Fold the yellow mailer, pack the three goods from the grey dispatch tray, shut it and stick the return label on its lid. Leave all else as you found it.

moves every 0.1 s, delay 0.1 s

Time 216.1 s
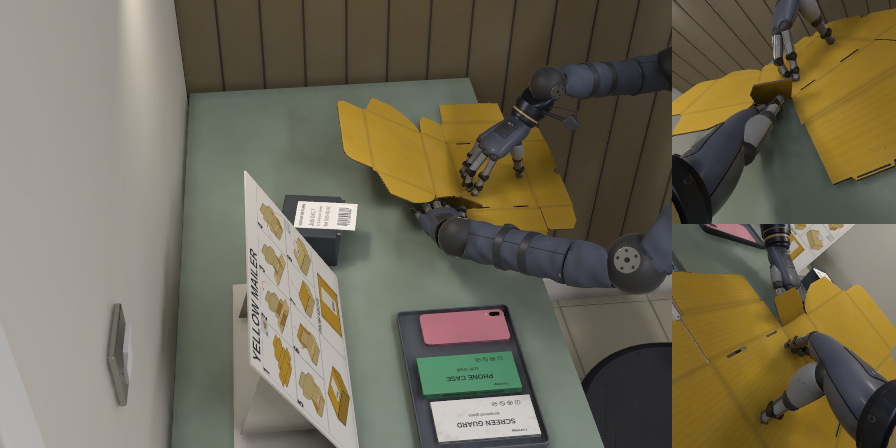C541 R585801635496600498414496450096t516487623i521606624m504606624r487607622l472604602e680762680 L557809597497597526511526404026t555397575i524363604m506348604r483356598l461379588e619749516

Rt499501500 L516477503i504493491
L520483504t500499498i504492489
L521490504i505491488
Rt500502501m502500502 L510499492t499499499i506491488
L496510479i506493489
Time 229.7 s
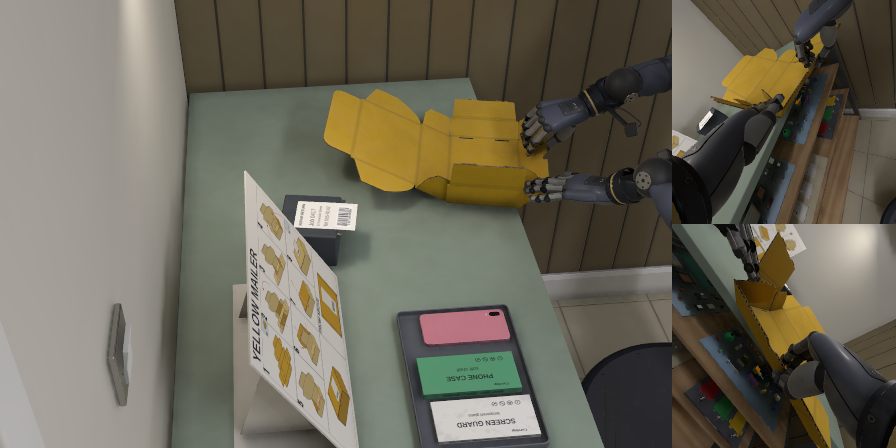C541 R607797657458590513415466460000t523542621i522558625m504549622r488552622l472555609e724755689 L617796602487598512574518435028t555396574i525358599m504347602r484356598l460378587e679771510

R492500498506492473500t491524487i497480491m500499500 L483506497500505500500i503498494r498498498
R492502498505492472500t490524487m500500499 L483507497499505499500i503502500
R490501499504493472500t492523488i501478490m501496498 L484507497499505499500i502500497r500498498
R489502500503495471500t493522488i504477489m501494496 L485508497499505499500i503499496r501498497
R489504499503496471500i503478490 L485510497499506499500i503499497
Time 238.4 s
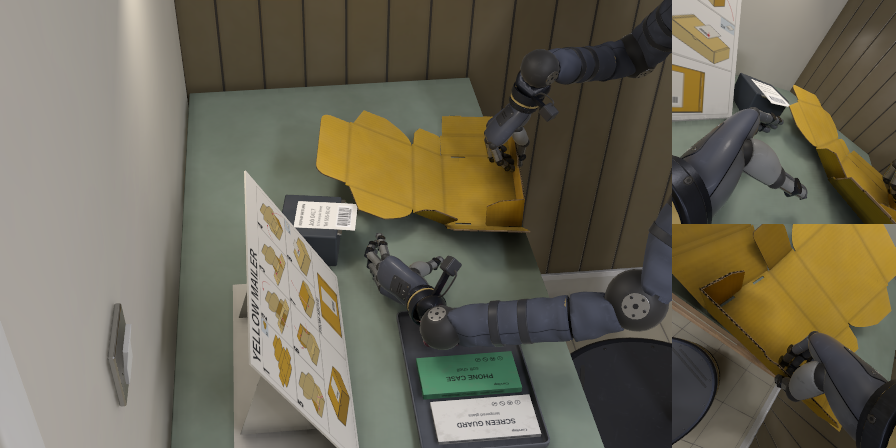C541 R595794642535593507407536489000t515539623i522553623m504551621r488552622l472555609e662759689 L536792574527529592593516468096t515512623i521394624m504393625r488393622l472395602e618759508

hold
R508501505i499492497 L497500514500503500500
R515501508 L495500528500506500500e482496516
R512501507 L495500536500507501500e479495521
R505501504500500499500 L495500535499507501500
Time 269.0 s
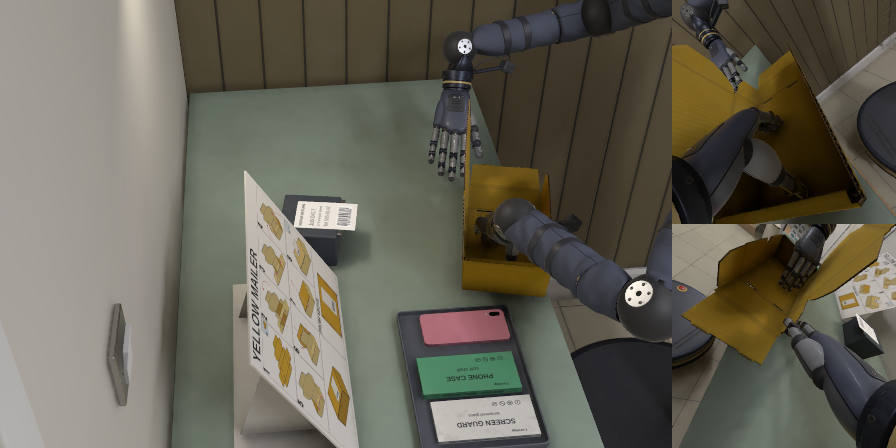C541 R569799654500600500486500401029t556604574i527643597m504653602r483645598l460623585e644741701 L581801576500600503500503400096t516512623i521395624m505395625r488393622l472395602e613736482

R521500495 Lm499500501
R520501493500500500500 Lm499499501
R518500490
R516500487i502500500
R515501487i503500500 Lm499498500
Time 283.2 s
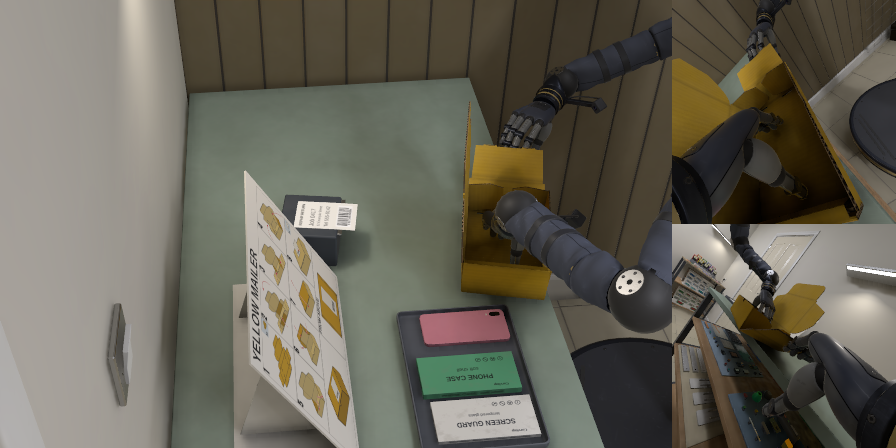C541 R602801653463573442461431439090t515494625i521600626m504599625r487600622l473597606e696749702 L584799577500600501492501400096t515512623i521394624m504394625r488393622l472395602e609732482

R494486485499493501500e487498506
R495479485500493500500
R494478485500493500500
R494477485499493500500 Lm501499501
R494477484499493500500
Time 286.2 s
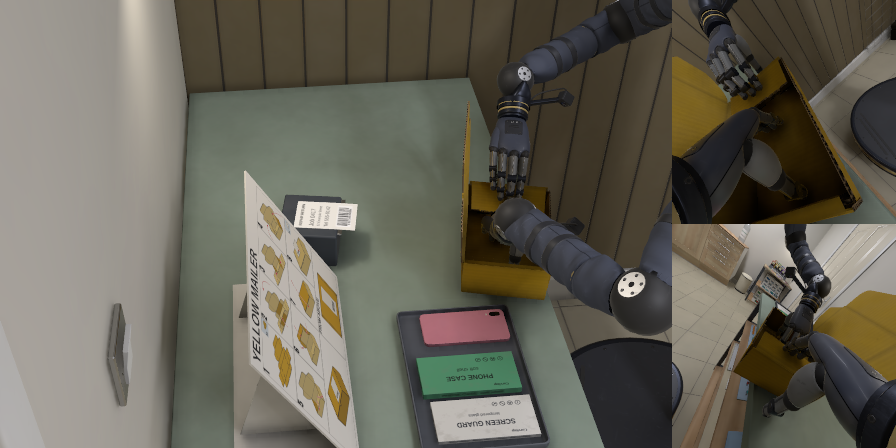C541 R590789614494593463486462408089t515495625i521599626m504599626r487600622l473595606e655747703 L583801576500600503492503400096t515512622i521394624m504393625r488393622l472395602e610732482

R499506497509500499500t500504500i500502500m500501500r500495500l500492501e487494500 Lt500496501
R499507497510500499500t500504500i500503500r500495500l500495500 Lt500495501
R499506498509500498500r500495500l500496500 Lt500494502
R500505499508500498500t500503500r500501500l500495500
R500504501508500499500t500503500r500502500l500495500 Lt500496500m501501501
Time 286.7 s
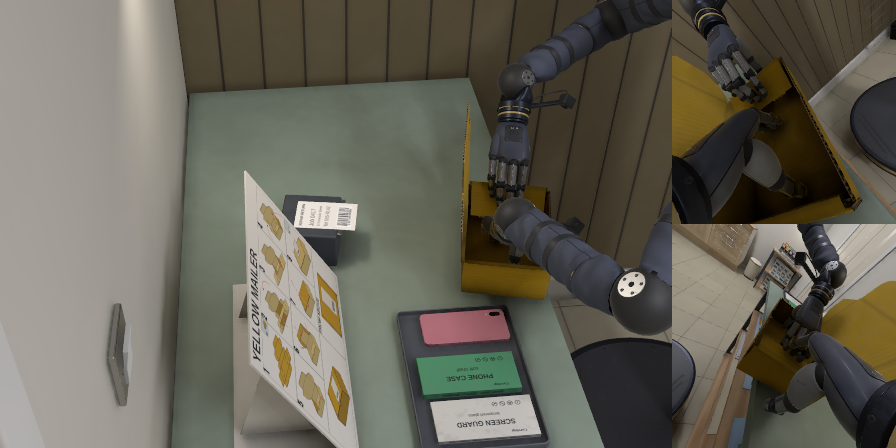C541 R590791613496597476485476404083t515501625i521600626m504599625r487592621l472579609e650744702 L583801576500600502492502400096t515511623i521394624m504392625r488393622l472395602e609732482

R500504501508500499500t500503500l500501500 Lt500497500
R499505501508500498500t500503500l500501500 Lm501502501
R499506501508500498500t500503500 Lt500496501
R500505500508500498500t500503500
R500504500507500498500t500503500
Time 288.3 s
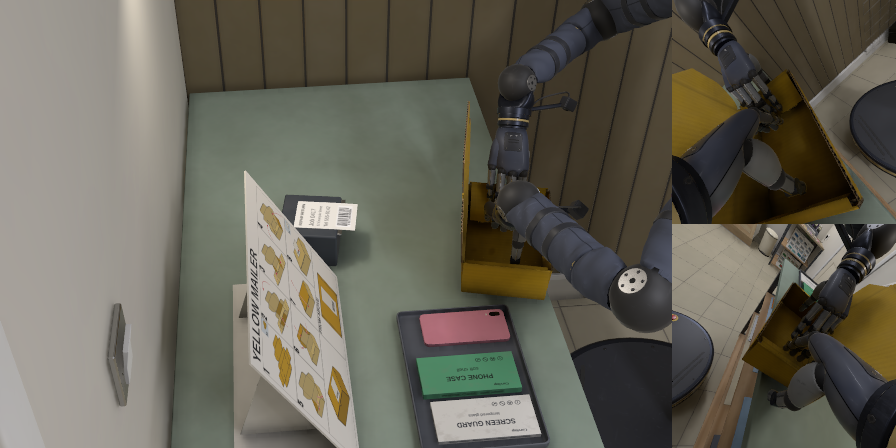C541 R590794614499600496485496401071t515513625i521600626m504599625r487594621l473581609e643743699 L584791577500600502492502400096t516508623i521394624m505395626r488393622l472395602e609729480

R500503502 L502465499t500503499
Rt500502500 L503466498t500501500
L503468497
Ri500498500m500499500l500511499 L502479499
R500503502t500504499i500496501m500498500l500515498 L500492500
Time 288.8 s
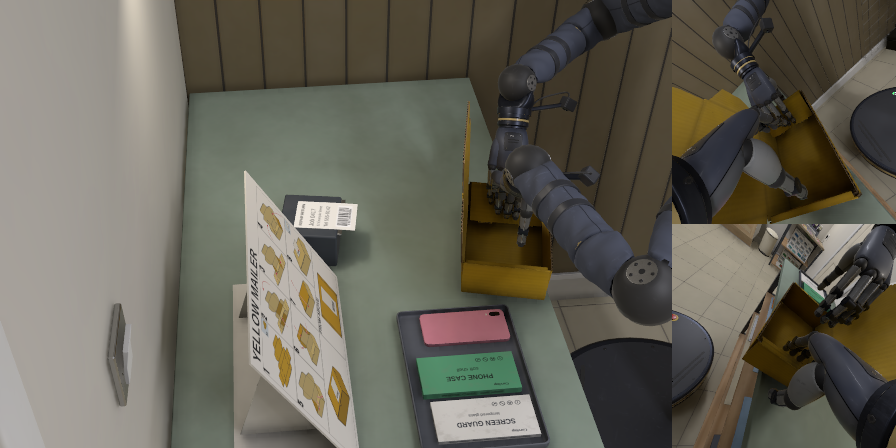C541 R590794614499600496485496401069t515515625i521600626m504599625r487594621l473581609e643743699 L585773575500600501492501400096t515512623i521394624m504394626r488393622l472395602e607722477

Rt500504499m500497500r500499500
Rt500504499r500498501l500504499
Rt500503500i500496500m500497500l500501500
L501499491
Rm500497500l500499500 L501496475
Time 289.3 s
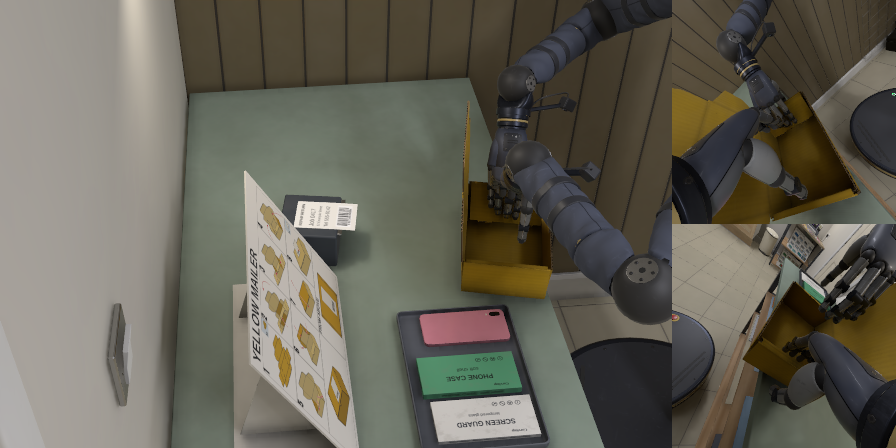C541 R590794614500600496485496401061t516520624i521596626m504597625r487594622l473595607e643743699 L585772575500600501491501400096t515512623i521394624m504394626r488393622l472395602e607722477

Rt500502500i500497500 L501493463
Rm500497500l499499501 L502493459
Rt500502499i500497500l499500500 L502493460499500500500
Rt500502499i500497500m500498500l499500500 L502493461
Rt500502500m500498500 L501493461
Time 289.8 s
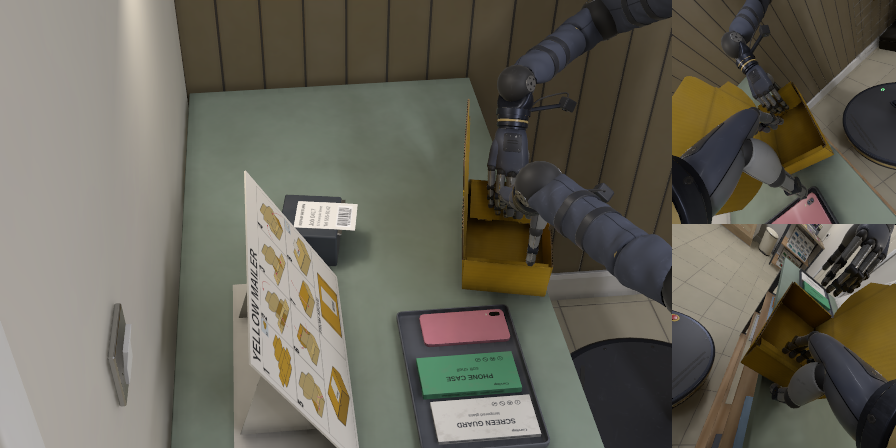C541 R590794614500600496485496401055t516523624i521594626m504594625r487593622l473592608e643743699 L586769556500600501492501400096t515512623i521394624m504394626r488393622l472395602e619710465

Ri500497500m500498500l500499501 L501493460
L501495469
Rt500502500i500497500m500498500l500498501 L500497485
Rm500498500l499500500
Rt500502499i500497500m500497500l500501500
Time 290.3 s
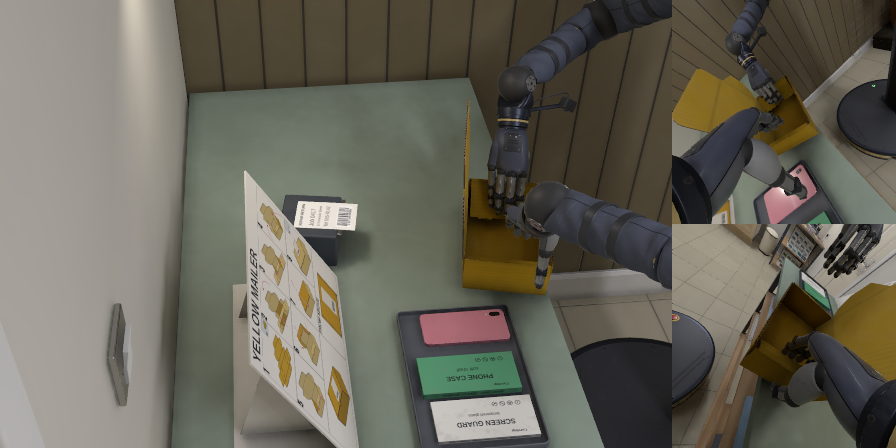C541 R590794614500600496485496401051t516525624i521591626m504592625r487593622l473589609e643743699 L586766541500600501492501400096t515512623i521394624m504394626r488393622l472395602e629698458

Rt500502499
L501500500
Ri500498500
hold
Rt499501500m500498500
Ri500498500
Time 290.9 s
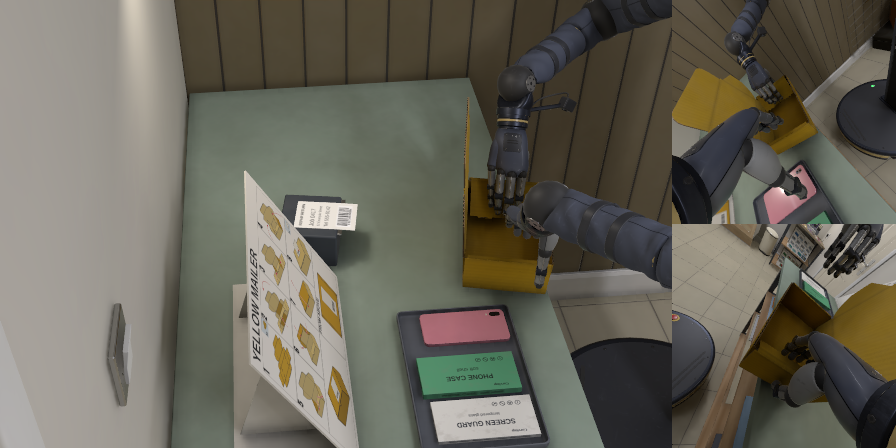C541 R590794614500600496485496401046t516528623i521589625m504589625r487593622l473589609e643743699 L586766541500600500492500400096t515512623i521394624m504394626r488393622l472395602e629698458

hold
Ri500498500
Rt500501500m500498500 L500500500
hold
Ri500498500
hold
hold
Rt500502500
hold
hold
Ri500498500m500498500
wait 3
Ri500498500
hold
hold
Rt500502500
hold
hold
Ri500497500m500498500
hold
Rt500503499
hold
Rm500498500
Rt500504499m500497500
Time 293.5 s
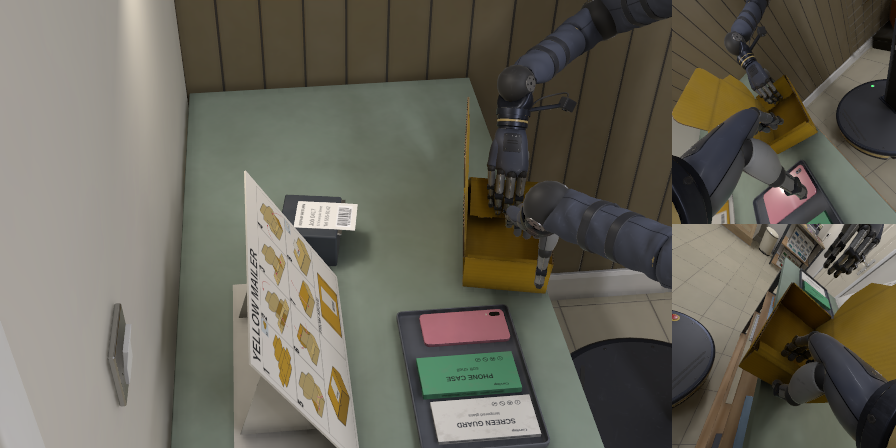C541 R590795614500600497485497401043t515529623i521587625m504587625r487593622l473589609e643743699 L586766541500600500492500400096t515512623i521394624m504394626r488393622l472395602e629698458

Rt500505499i500496500
Rt500506499
Rt501507499i500495501m500497500
Rt501509498i500495500m500496500
Rt501509497i500494500
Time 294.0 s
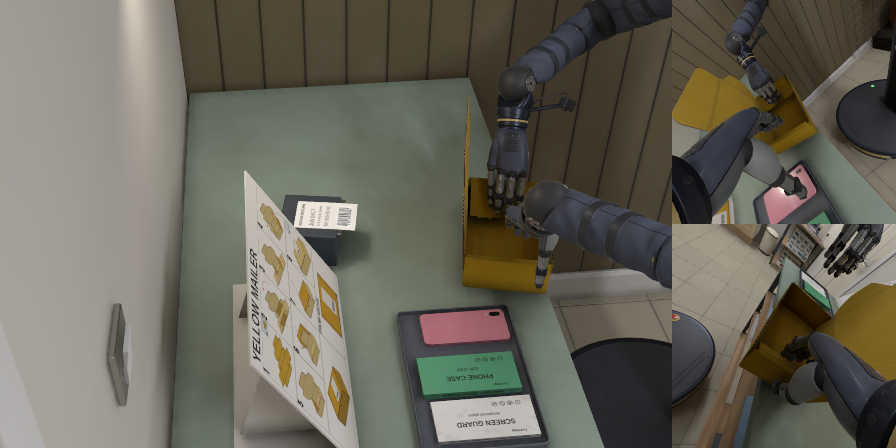C541 R590795615500600497485497401039t515531623i521585626m504586625r487593622l473589609e643743699 L586766541500600500492500400096t515512623i521394624m504394626r488393622l472395602e629698458

Rt501510497i500494499m500496499r500499500
Rt500510497i500493500m500495499
Rt500510497
Rt500510498i499492500m500495500r500499500
Rt501510497i499491499m500495500
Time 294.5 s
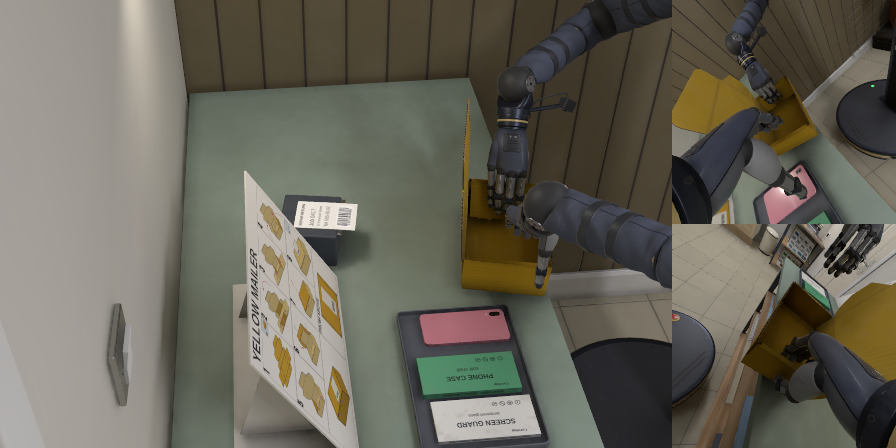C541 R590795615500600497485497401029t516538621i521581626m504582625r487592622l473589609e643743699 L586766541500600500492500400096t515512623i521394624m504394626r488393622l472395602e629698458

Rt501510497i500491499m500495499r500498500
Rt501511496i500490498m500494499
Rt501511496i500491499m500494499r500498500l499500500
Ri500490498r500498500
Rt501511495m500495499r500498500
Rt501513495i500489498m500494499r500497500
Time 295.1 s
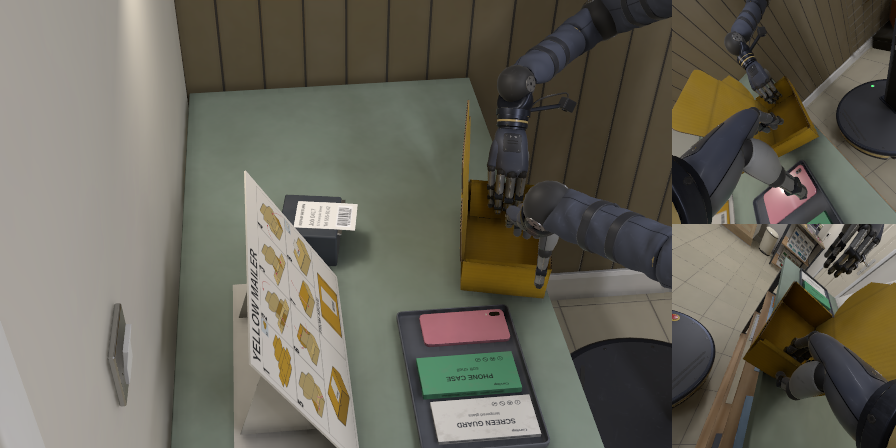C541 R590795615500600497485497401018t516543621i521576625m504576624r488589622l473588610e643743699 L586766541500600500492500400096t515512623i521394624m504394626r488393622l472395602e629698458

Rt501514494
Rt501515494i499488498r500497500
Rt501516493i499487498m500493499r500497499
R501499501t501517492i500486497m500493498r500496499
Rt502518492i500485497m500492498r500496500
Rt502519491m500491498r500495500
Rt502520491i499484497r500495500
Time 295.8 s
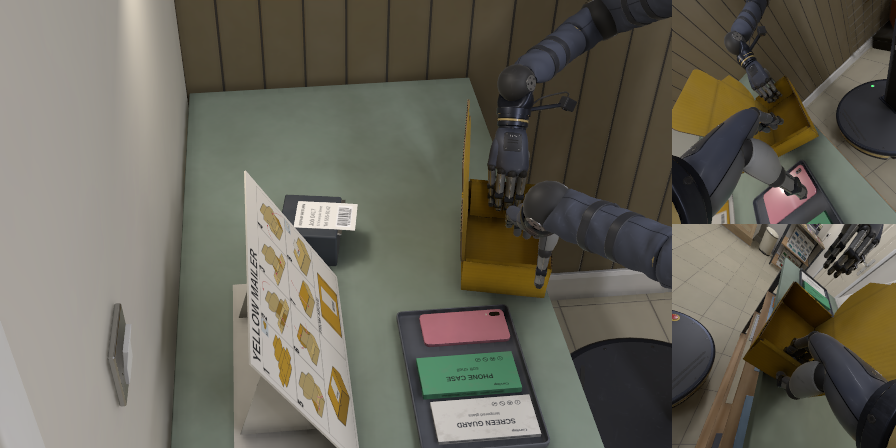C541 R590794615500600496485496401017t516543621i521576625m504576625r488582621l473587610e643743700 L586766541500600500492500400096t515512623i521394624m504394626r488393622l472395602e629698458

Rt502521490r500495500
Rt502522489i500482496m500490497r500495500
Rt503523488m500489497r500495500
Rt503524487i500481495r500495499l500501500
hold
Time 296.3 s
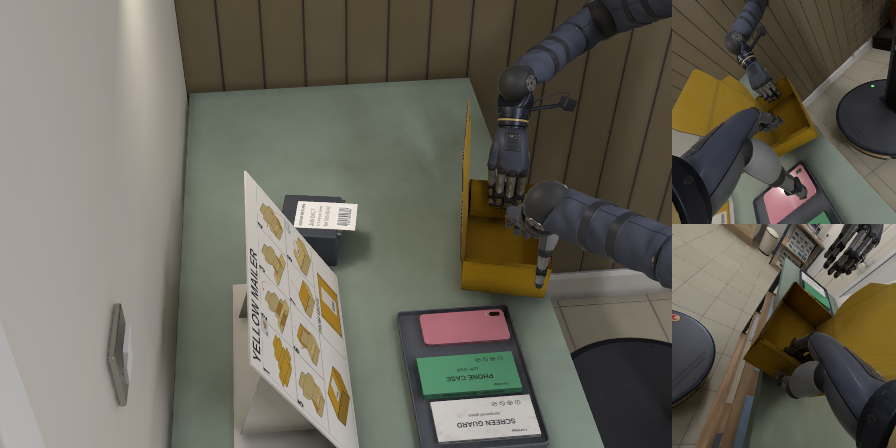C541 R590794615500600496485496401016t515544621i521575625m504575625r488576622l473588610e643743700 L586766541500600500492500400096t515512623i521394624m504394626r488393622l472395602e629698458

Rt503526486i499480495m501489497r500495499
hold
hold
Ri500482495m500491497r500496500
hold
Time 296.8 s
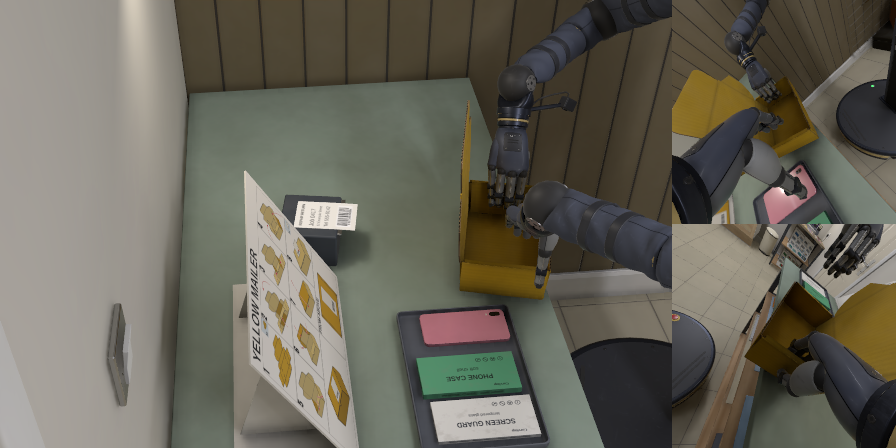C541 R590794615500600496485496401007t516548620i521571624m505571624r488572621l473588609e643743700 L586766541500600500492500400096t515512623i521394624m504394626r488393622l472395602e629698458

Rt502521489i500483495m500492498r500496500
Rt502518490m500492498r500496500
R500500501t502519490r500496499
Rt502520489i499483495r500496499
R500500502r500495499
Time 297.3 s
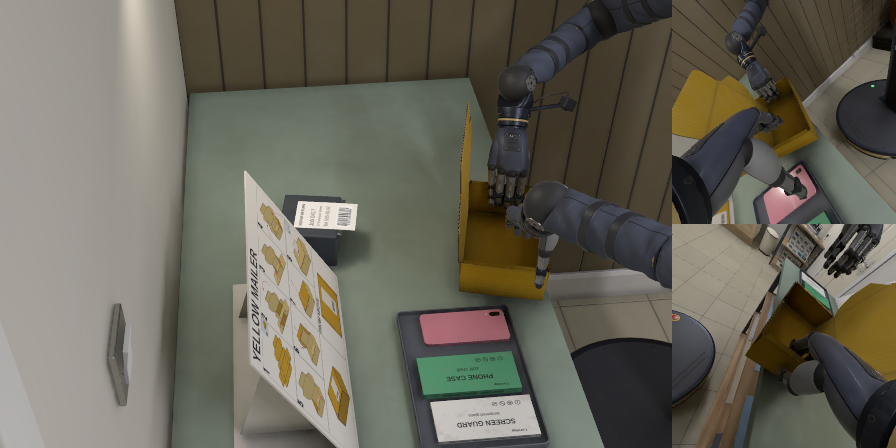C541 R590794615500600496485496401003t516550620i521569624m504569624r487569621l473588609e643743700 L586766541500600500492500400096t515512623i521394624m504394626r488393622l472395602e629698458

hold
hold
hold
R487500505500502500500
R473500510500504500500
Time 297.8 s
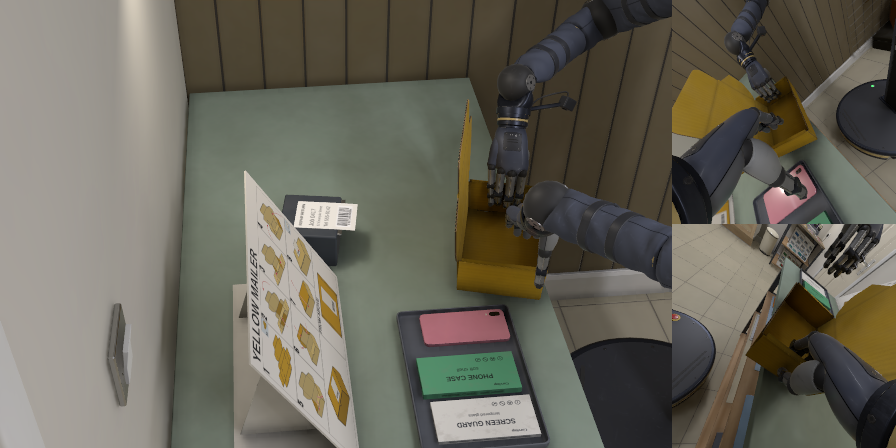C541 R590795615500600496485496401003t516550620i521569624m504569624r487568621l472588609e644743700 L586766541500600500492500400096t515512623i521394624m504394626r488393622l472395602e629698458

R466499512500505500500
R468500511500505500500
R480499507
Rm500492498r501495498
hold
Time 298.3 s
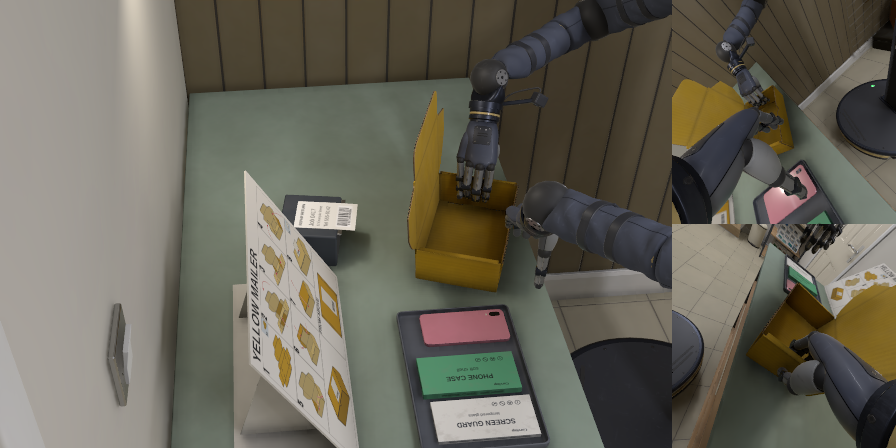C541 R576794620500600496478496402003t516550620i521569624m504569624r487568621l472588609e639742697 L586766541500600500492500400096t515512623i521394624m504394626r488393622l472395602e629698458

R500500500
Rt501515492i500487496m500494498r500497499
R499500498t500505498i500496499m500498499r500499500
R499500496t500499500i500501500m500501500r500501500l500501500
R499500495t500498500i500502500m500502500r500502500l500502499
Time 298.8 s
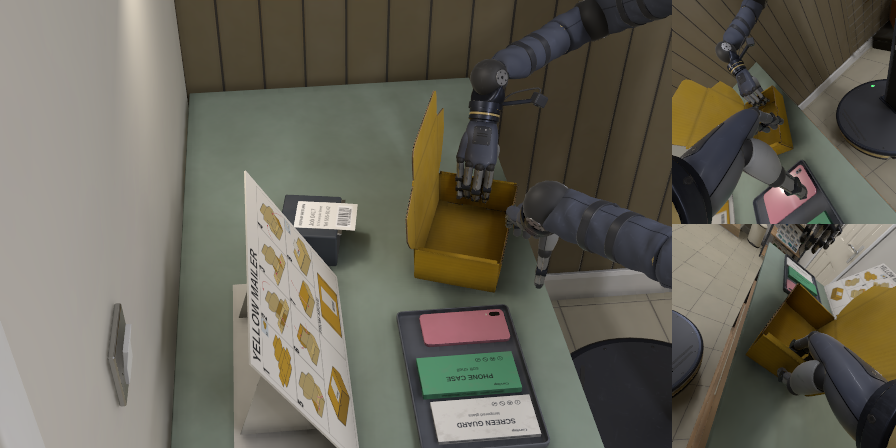C541 R576794620500600496478496402004t516549620i521569624m504569624r488568621l472588609e638742697 L586766541500600500492500400096t515512623i521394624m504394626r488393622l472395602e629698458

R499500495t500497500i500503500m500503500r500504500l500503499
R499500495i500503500m500503500
R499497496t500498500r500501500l500501500
R500484498i500499500m500499500r500498500l500497501
R500470499i500497500m500496500r500497500l500495501
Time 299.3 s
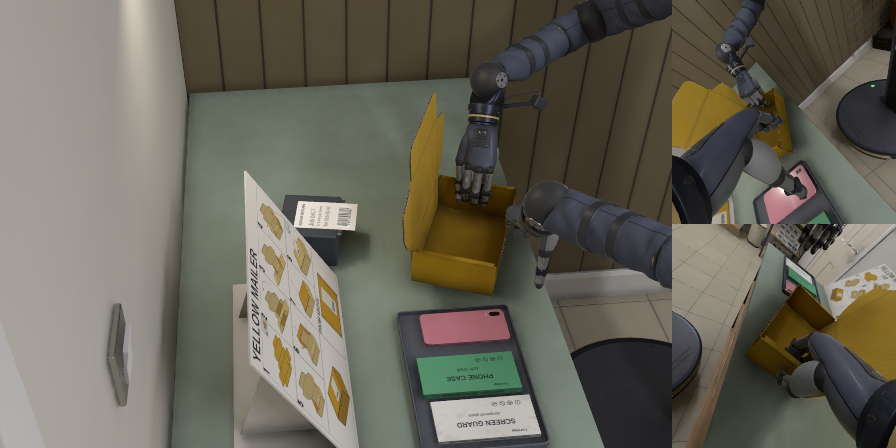C541 R575794617500600497478497403013t516545621i521573625m504573624r488572621l473590609e637742695 L586766541500600500492500400096t515512623i521394624m504394626r488393622l472395602e629698458

R500464500i500495500m500494500l500495501
R500466499499500500500i500494500l500494500
R498478496491501502500t500494501i500496500m500498500l500494499
R496491492482501504500t499486502i500499500m500501500l499497499e515508504
R495499490477501505500t499484503i500502501m500502501r500501500l500497500e520515501
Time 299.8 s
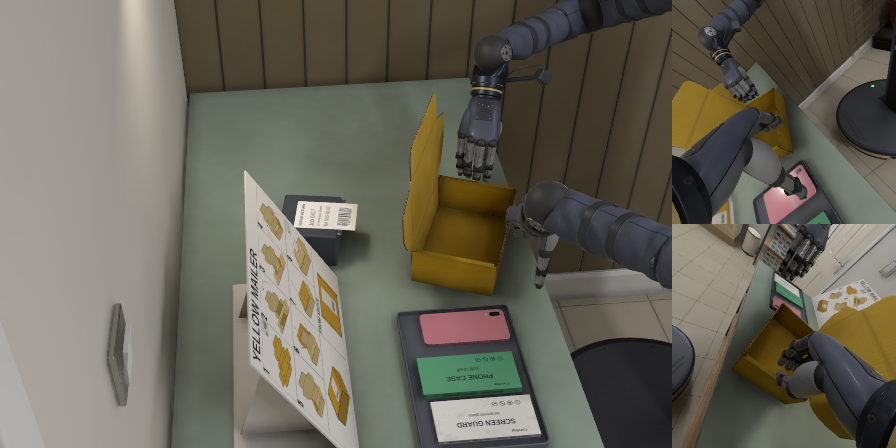C541 R574778616497599488477488403009t516542621i521566625m504567624r488569621l473580610e636738698 L586766541500600500492500400096t515512623i521394624m504394626r488393622l472395602e629698458

R495500491478502505500t499487503l500495500
R497501494486501503500t500492502l500493500
Rt500495501m500501500l500494500
hold
hold
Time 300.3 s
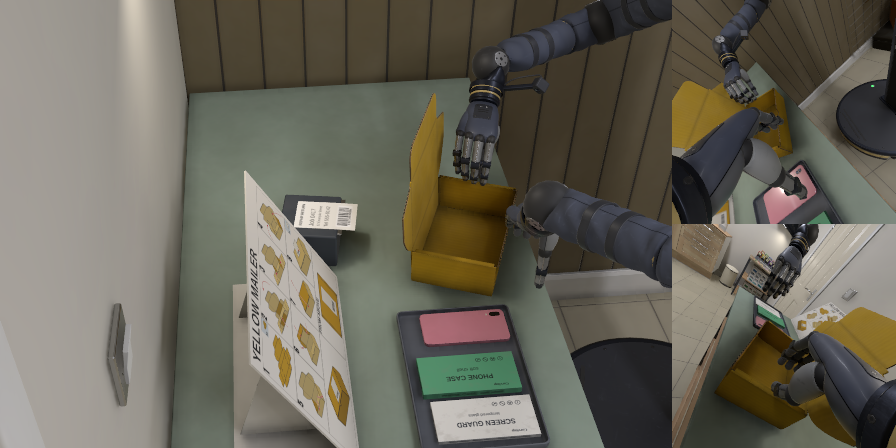C541 R573778611491593464478463410028t515526625i521569626m504569625r488570621l472573609e643744698 L586766541500600500492500400096t515512623i521394624m504394626r488393622l472395602e629698459

Rt501499500i500501500
Rt515506500i500513501m500505502r500501501
Rt540524492i502538496m500523504r499514503l499504500
Rt550544477i504561482m500554497r497539499l494518497
Rt537558461i505557474m500569482r496555489l491533490
Rt503560455i504536476m500557476r496559474l490539481
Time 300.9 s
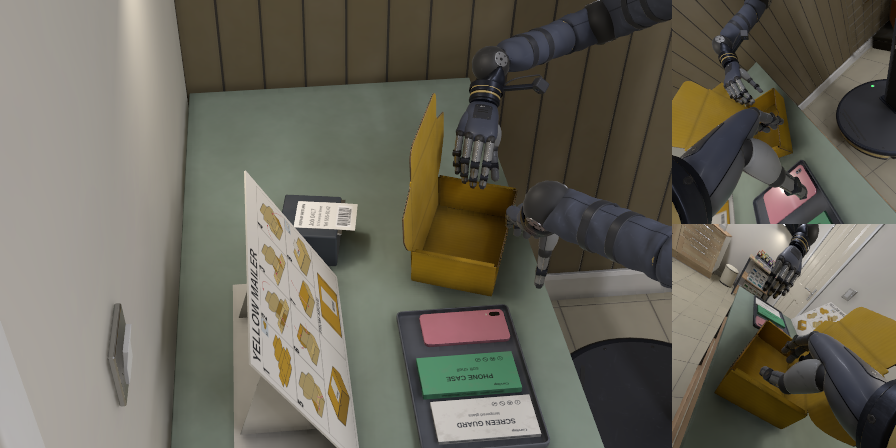C541 R573778612491593464478463410040t553545619i523605623m504594629r486585624l471578609e643744698 L586766541500600500492500400096t515512623i521394624m504394626r488393622l472395602e629698459

Ri502515486m500526484l493532480
Rt488518487i501506493m500510491l497518486
Rt492504500i500503497m501506494r500505495l499507493
R500503500500501500500t497501500l500503497
R499519498500502500500
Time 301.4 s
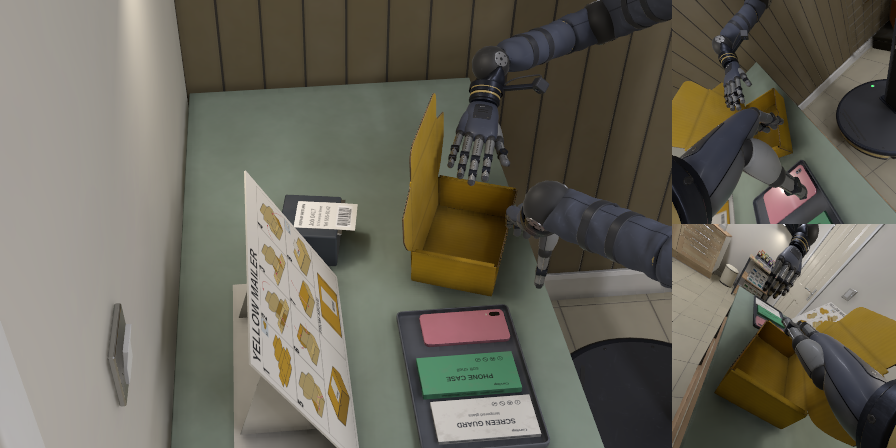C541 R573778612491593464478463410030t557603575i527643597m504653603r482645598l461621587e643744698 L586766541500600500492500400096t515512623i521394624m504394626r488393622l472395602e629698459

R499535496500503500500
R500542496500503500500l500501499
R499540496500503500500l499501498
R499533498
R500526498
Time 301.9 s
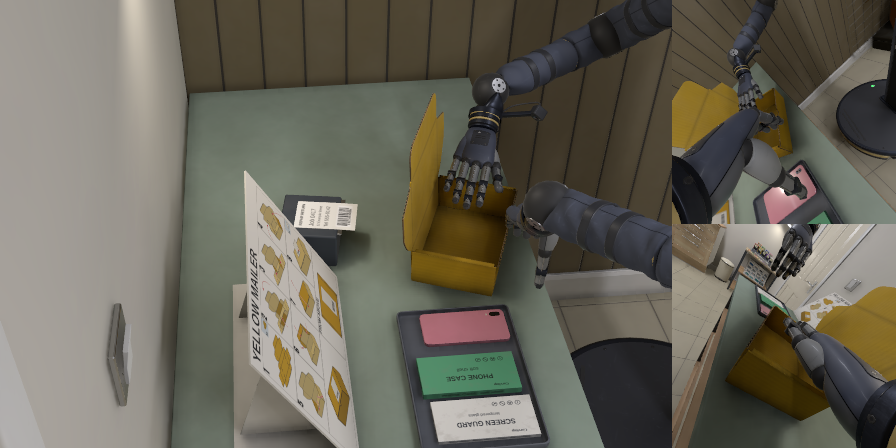C541 R572794610490593464473463411029t556604574i527643597m505654602r483645598l460624585e646750692 L586766541500600500492500400096t515512623i521394624m504394626r488393622l472395602e629698458

R500518500l500501499
R501512500
R501512501l500501499
R501515501l500501498
R501515502t500500501
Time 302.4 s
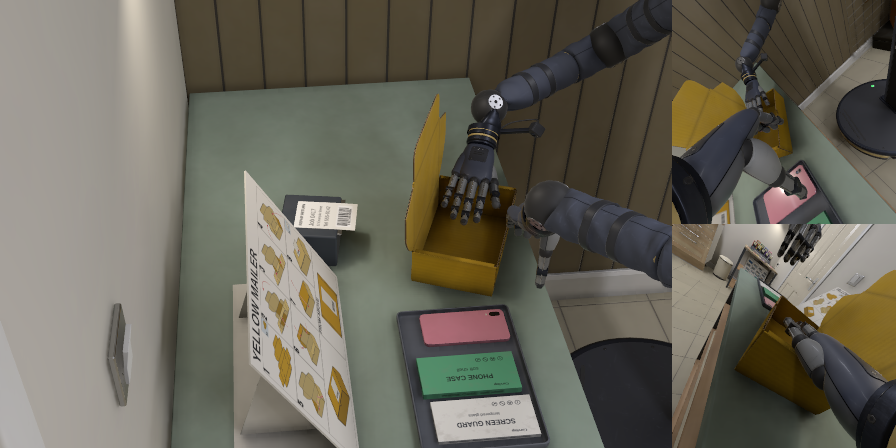C541 R572802609490593464473462411029t555604574i527643597m505654602r483645598l460623585e646753689 L587766541500600500492500400096t515512623i521394624m504394626r488393622l472395602e629698459

hold
Rl500501499
Rt499499501
R499513502500500501500
R500506502t499500501l499502498
